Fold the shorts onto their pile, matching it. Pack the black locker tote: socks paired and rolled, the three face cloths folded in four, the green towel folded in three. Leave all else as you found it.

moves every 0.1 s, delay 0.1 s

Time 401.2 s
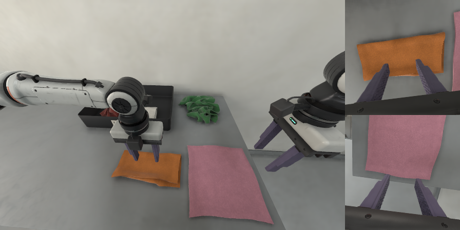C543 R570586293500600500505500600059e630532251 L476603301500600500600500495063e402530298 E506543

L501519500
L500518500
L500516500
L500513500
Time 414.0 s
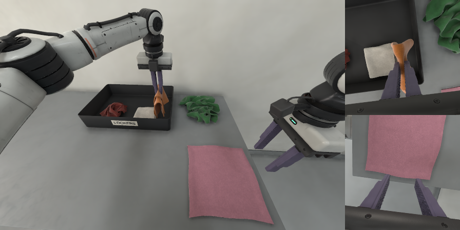C543 R570586293500600500505500600059e630532251 L483579371500599510600500494010e436524307 E506543

L499516500497500500500
L498514500
L496510500499500500500e497502500
L493507500499500499500
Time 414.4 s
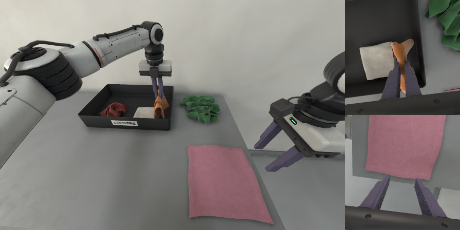C543 R570586293500600500505500600059e630532251 L482585371501600507600500494010e437527307 E506543

L489504500499500499500
L486504500498500498500
L485504501498500497500
L484505501499500497500
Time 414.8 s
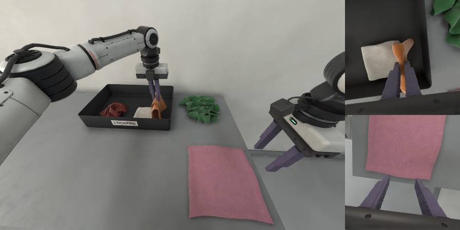C543 R570586293500600500505500600059e630532251 L478588371503600505600498494010e433528307 E506543

L485506500499500496500
L486507500499500495500
L487508500499500494500
L487509500499500494500
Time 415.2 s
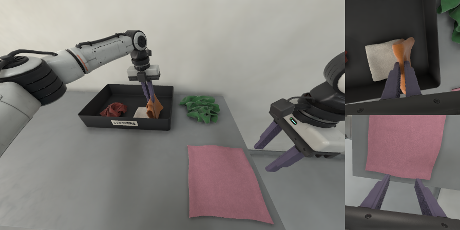C543 R570586293500600500505500600059e630532251 L470591371510599503599490495010e423531306 E506543

L486510501498500493500
L487510501498500492500
L487511500499500492500
L488511500499500492500
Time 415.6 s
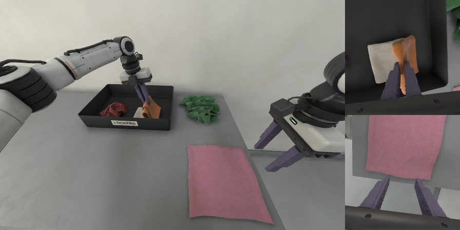C543 R570586293500600500505500600059e630532251 L465595372519598501598481495010e417535305 E506543

L488512500498500492500
L488513501498500492500
L489513501499500492500
L489512501500500492500e488508495
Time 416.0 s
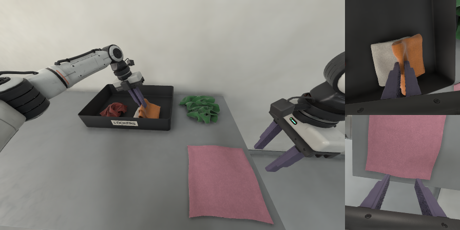C543 R570586293500600500505500600059e630532251 L459601372532595499595468496010e410541302 E506543

L490511500499500493500
L490510500499500493500
L490510500500500493500
L490510500500500493500
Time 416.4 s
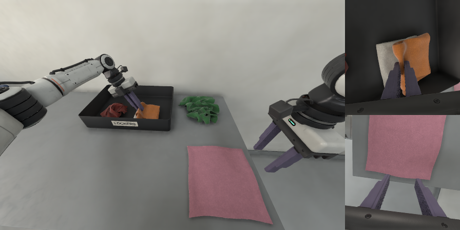C543 R570587293500600500505500600059e630532251 L455606372541591498591459495010e407544301 E506543

L491509500500500493500
L492508500500500494500
L494506500500500496500
L497504500499500498500
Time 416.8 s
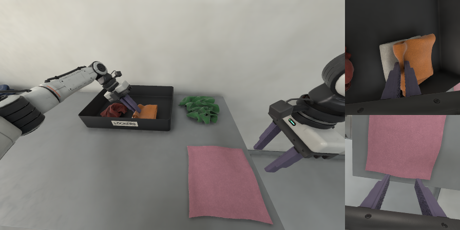C543 R570587293500600500505500600059e630532251 L450610372551586498586449495010e404549299 E506543

hold
L500501500500500500500
hold
hold
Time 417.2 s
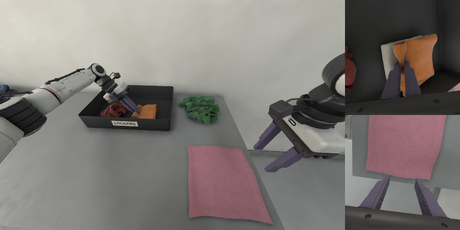C543 R570587293500600500505500600059e630532251 L450611372552585498585448496010e405549299 E506543

L500500500
L500500500500500500514
L499500500500500500506
L498500500500500500517
L498500500
L498499500500500500519
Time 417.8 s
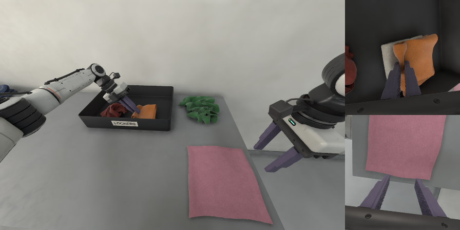C543 R570587293500600500505500600059e630532251 L449611372552585498585448496016e404549299 E506543

L498498500
L499497501500500500510
L499497501
L499497500
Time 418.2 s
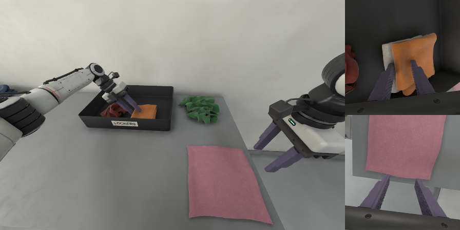C543 R570587293500600500505500600059e630532251 L449610372552585498585448496038e405549299 E506543

L497496500
L496494500
L495492500500500502500
L494491500500500503500
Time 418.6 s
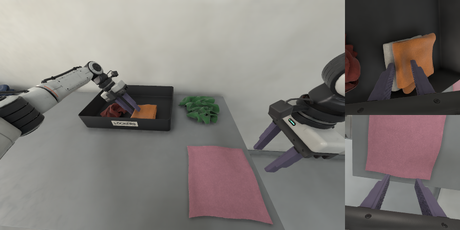C543 R570587293500600500505500600059e630532251 L447608372552586498585448496038e404547299 E506543

L493490499500500503500
L494489499500500503500
L495487500500500503500
L496486499500500504503
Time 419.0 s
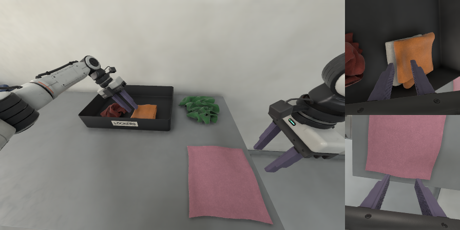C543 R570587293500600500505500600059e630532251 L445603372548588498588452496038e403544299 E506543

L498484498501500505500
L499481498501500506507
Re500501500 L499477496501500507500e498482499
L500474495501500508503
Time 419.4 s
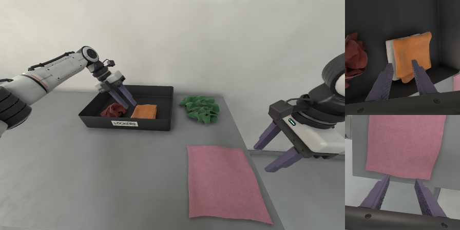C543 R570587293500600500505500600059e630532251 L444596371541591499591459495045e402541299 E506543

L500474495502500508500
L500476495502500507500
R500500500 L499482496501500506500
L500488498500500504500
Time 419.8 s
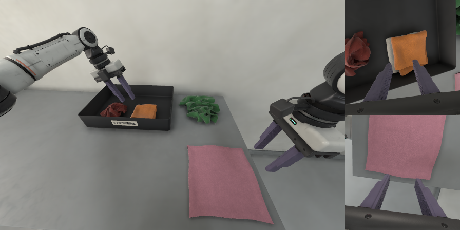C543 R570586293500600500505500600059e630532251 L444583369529596502596471494048e401531298 E506543

L500495499
L500499500500500500500
hold
hold
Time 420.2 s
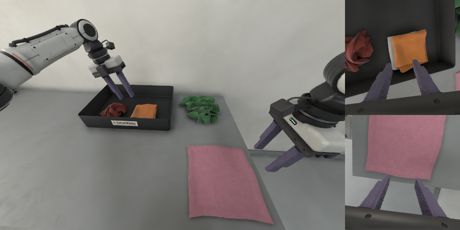C543 R570586293500600500505500600059e630532251 L443581368527596502596473495048e401531298 E506543

L502500498501502500500
L505500495501504501503
L508500490502507501500
L512499486502509501500
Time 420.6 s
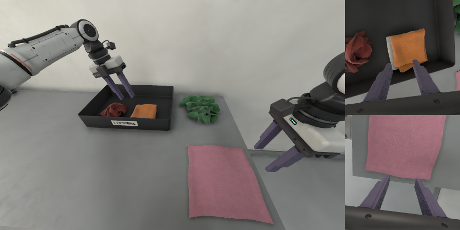C543 R570586293500600500505500600059e630532251 L445581367526597502596474490048e400531297 E506543

L516499482502511502500
L519500479503513502504
L521500477503514502500
L522500475503514503506e497495497
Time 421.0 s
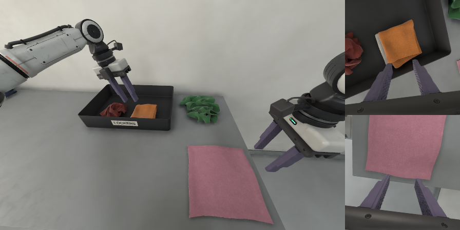C543 R570586293500600500505500600059e630532251 L452581359523597502593478472048e397531295 E506543

L524499473503514503500
L526499472502514503500
L526499472502514503500
L526500472502514502500
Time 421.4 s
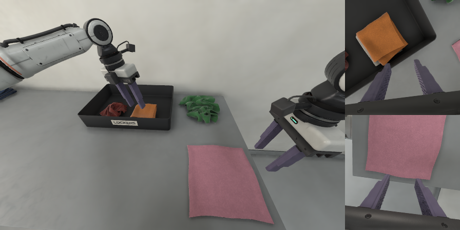C543 R570585293500600500505500600059e630531251 L464580347519598502586485451054e398529295 E506543

L526500473502515502500
L525500474501515503503
L525501475501514503500
L526503475501514503500
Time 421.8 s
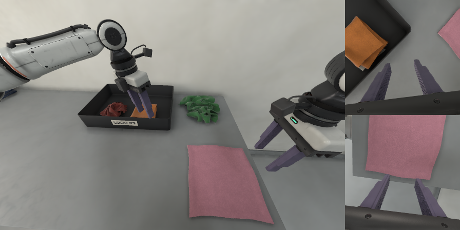C543 R570585293500600500505500600059e630531251 L475580335515599501573490433054e402528298 E506543

L528505473501514503500e519494509
L531507472501514503504
L532509471501515503500
L532511470501515503500
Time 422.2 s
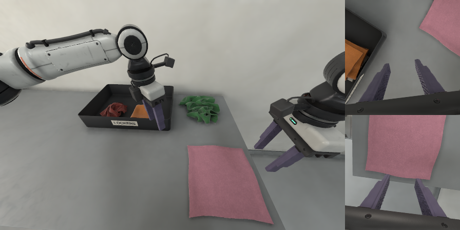C543 R570586293500600500505500600059e630532251 L488584323510600501557495418058e412527302 E506543

L533513471501514503500
R500500500 L533514472500514503500
R500503500 L531514472500514503500
R501507499 L529515474500514503500
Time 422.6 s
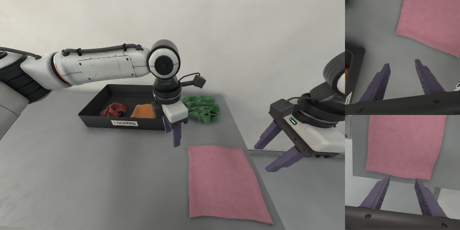C543 R570586293500600500505500600059e630532251 L503589310504600500538499407058e427528307 E506543

R501512498 L527516476500514503500
R502518497 L525517478500515502500e531503502
R502522496 L520516482500515501500
R502525496 L516516485500514500500
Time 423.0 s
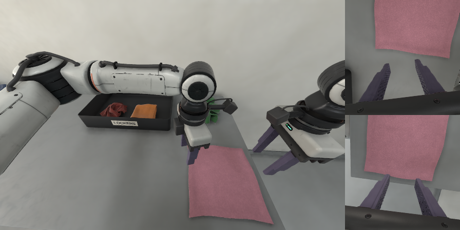C543 R570593292500600500505500600059e631534249 L514597300500600500516500401058e441530308 E506543

R502526497 L513518487500512499500
R502527497 L511520489500510500500
R502526497 L510521491500508500500
R502525497500500501500 L508522492499505499500
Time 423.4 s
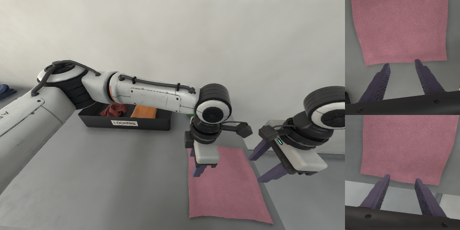C543 R571604291500600500505500600059e632539247 L520605295500600500498500400058e447535308 E506543

R501522498 L505521494
R501519498 L504518496500501500500
R501515499 L502515499
R500512500e500499501 L501513500
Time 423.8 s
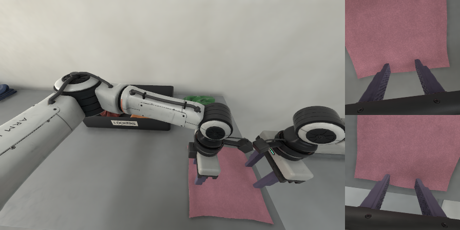C543 R572614290500600500505500600059e633542246 L522614292500600500494499400058e449540308 E506543

R500510500e499500501 L500510500
R500508501e500503500 L500508500
R500507500e500503500 L500506500
R500505500e500502500 L500505500
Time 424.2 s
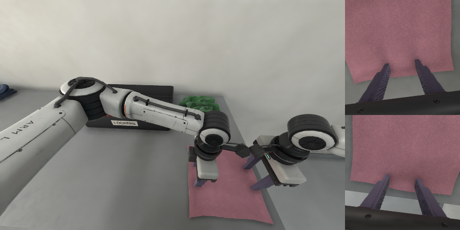C543 R572618290499600500505500600059e633542246 L522618292500600500495500400058e450542308 E506543

R500503500e500501500 L500504500
R500503500e500501500
Re499501501
hold
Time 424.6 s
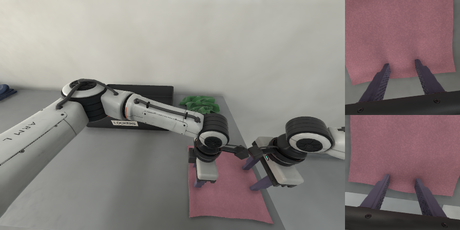C543 R572619290500600500505500600059e633542246 L523619292500600500495500400058e450542308 E506543

hold
hold
R500502500500500500492 L500502500500500500493
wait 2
L500502500500500500504
hold
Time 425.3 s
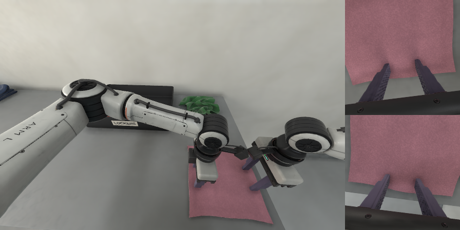C543 R572619290500600500505500600051e633543246 L523619292500600500495500400052e450542308 E506543

R500503500500500500503
R500503500500500500495 L499502500500499500494
hold
hold
hold
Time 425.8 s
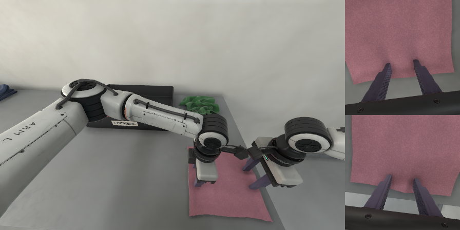C543 R572619290500600500505500600047e633543246 L522619292500600500495500400051e449542308 E506543

hold
hold
R500502500500500500493 L500502500500500500494
hold
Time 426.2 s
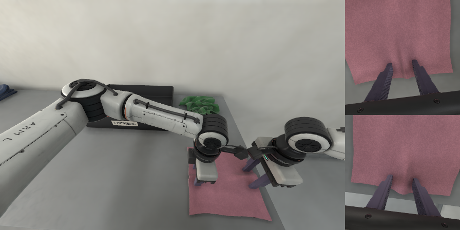C543 R572619290500600500505500600047e633543246 L522619292500600500495500400046e449542308 E506543

hold
R500503500500500500494 L500502501500501501494
hold
L500502500500500500500
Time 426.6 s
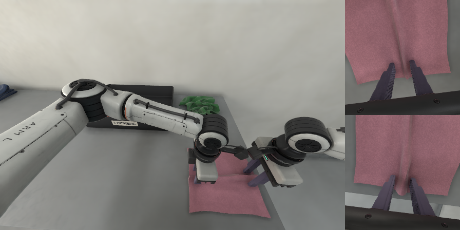C543 R572619290500600500505500600034e633543246 L523619292500600500495500400034e450542308 E506543

hold
R500502499499500500494 L499502500500500500494
hold
L500502501
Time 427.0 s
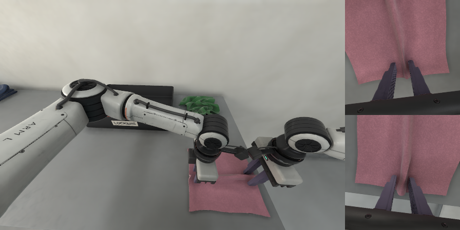C543 R572619290500600500505500600028e632543247 L522619292500600500495500400028e450542308 E506543

hold
R501503500500500500494 L500502501500500500493
hold
L499502500
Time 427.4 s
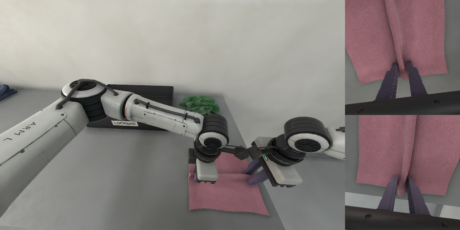C543 R572619290500600500505500600023e633543247 L523619292500600500495500400022e450542308 E506543

hold
R500502499500500500493 L500502500500500500495
hold
R501503500
hold
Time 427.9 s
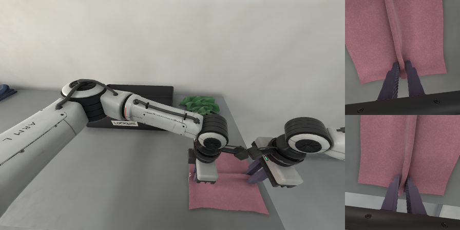C543 R572619290500600500505500600016e633543246 L523619292501600500495500400017e449542308 E506543

R501502500499500500495 L500502501499500501493
hold
R500503500500500500500 L499503500500500500500
hold
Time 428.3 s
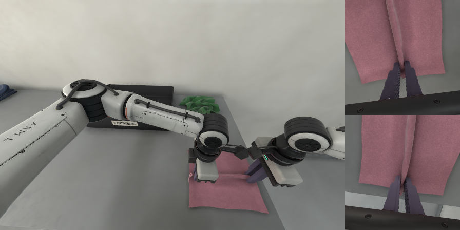C543 R572619290500600500505500600011e632543247 L523619292500600500495500400012e450542308 E506543

R501502499500500500494 L499502500500500500494
R501502499500500500494 L499502500500500501494
hold
hold
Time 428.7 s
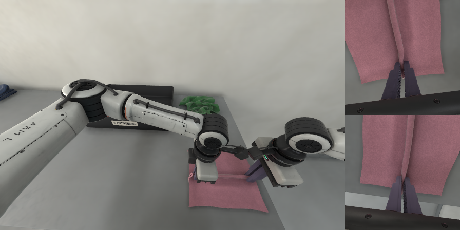C543 R572619290500600501505499600006e633543246 L523619292500600500495500400009e450542308 E506543

L499503501500500500500
R500503500499500500490
hold
hold
hold
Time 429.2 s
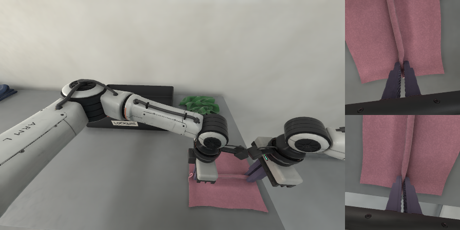C543 R572619290500600500505500600006e632543247 L523619292501600500495500400009e449542308 E506543

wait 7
R500501499 L499501500
R500498499 L499499500
R499494498 L498495499499500501500
R498489498499500500500 L496489498
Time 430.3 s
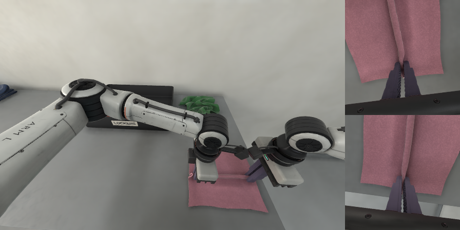C543 R572618290500600500505500600005e632543246 L522618292500600500495500400006e449542308 E506543

R497485498498500500500 L496485498499500500500
R496482497498500500500 L496482497498500500500
R496482496498500500500 L495482497
R496483496498500500500 L495482497498500500490
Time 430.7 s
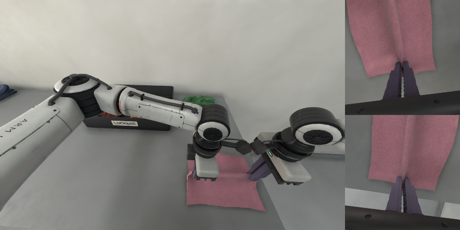C543 R570610288500600497505503600005e632540247 L520610291500600497495497400006e447539308 E506543

R495483495498500500500 L494483495498500501500e496490500
R494482493497500500500 L493483493497500501500e495489500
R492482491496500500500e497491507 L491482492497500501500
R490481490496500500500e497490508 L489481490496500501500
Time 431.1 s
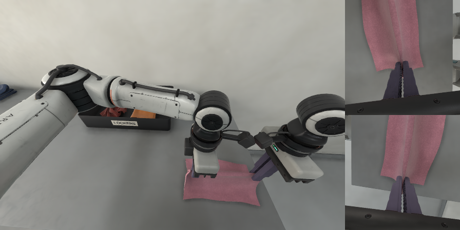C543 R567602285499600494505506600005e631538250 L517602288500600494495494400005e444534308 E506543

R489480488496500500500e495492510 L487480488496500500500
R488481486495500500500e495491510 L487481487496500500500
R488482487495500500500e494491511 L487482487495500501500
R489484488495500500500 L487484488495500501500
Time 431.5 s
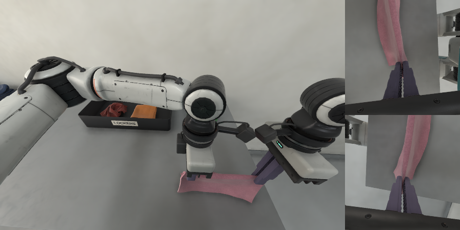C543 R562593280499599488505512599005e629533254 L512593282500599488495488401005e439531308 E506543

R491487490496500500500 L489487490497500501500
R493491493497500500500 L492492493498500501500
R496496497 L495496497
R497501499 L496500499
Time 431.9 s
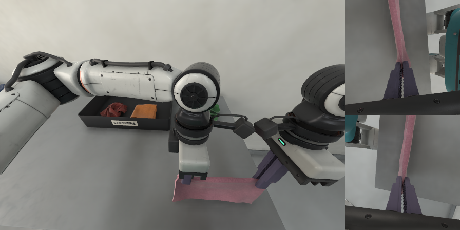C543 R559589277499599485505515599005e628531257 L509589279500599485495485401005e437530308 E506543

R498503501 L497503501
R500505502 L498505502
R501506504 L499506504
R501507507 L500506506
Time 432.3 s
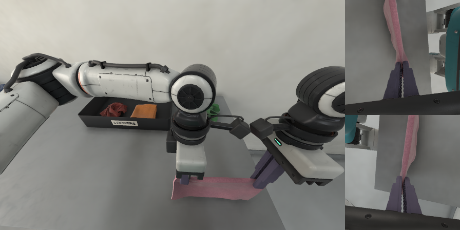C543 R558590277499599484505516599005e627532258 L508591280500599485495485401005e435530308 E506543

R501507510 L500506510499501501500
R501507513 L500507513
R501508515499500500500 L501508515499500500500
R502508516 L501508516
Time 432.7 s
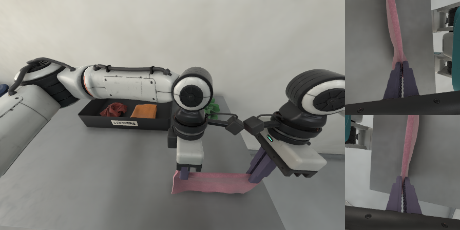C543 R558594283499599483505517598005e625533260 L508594285499599483495483402005e435533308 E506543

R502508516499500500500 L501508516499500500500
R501509515499500500500 L500508516
R501509516498500500500 L500508516498500500500
R502509516497500500500 L501509515496500500500
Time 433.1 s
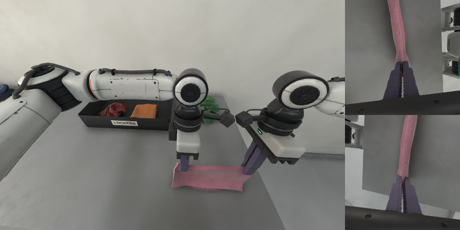C543 R558597289499598482505518598005e624535263 L508597291499598482495482402005e434535308 E506543

R502510515496500500500 L501510515496500501500
R502510515496500500500 L500509515496500501500
R501510514496500500500 L500510515496500500500
R501510513495500500500 L501511514496500500500
